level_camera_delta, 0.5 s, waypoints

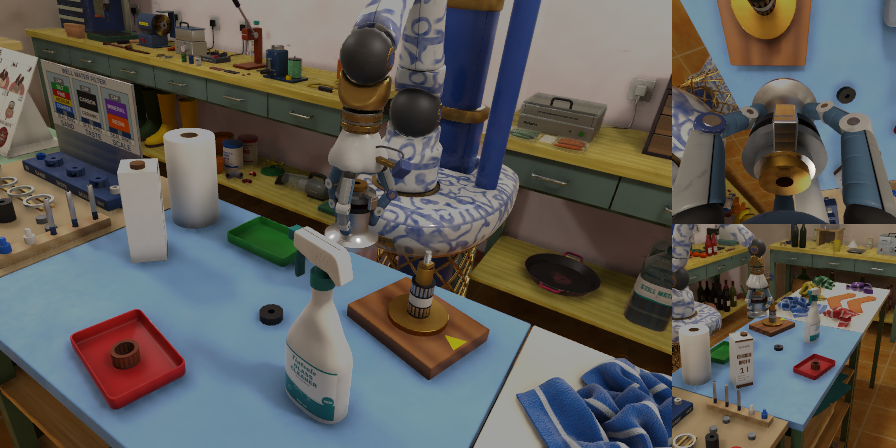R 50 353 692, 0 100 -1, -99 0 -17, 46, tips 0 -31 146, 28 16 146, -26 15 146. Base. Camera 502, 3 47 88, 100 -6 0

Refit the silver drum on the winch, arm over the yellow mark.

R587440432500498500485t500521492i473482486m526485486 B500500500
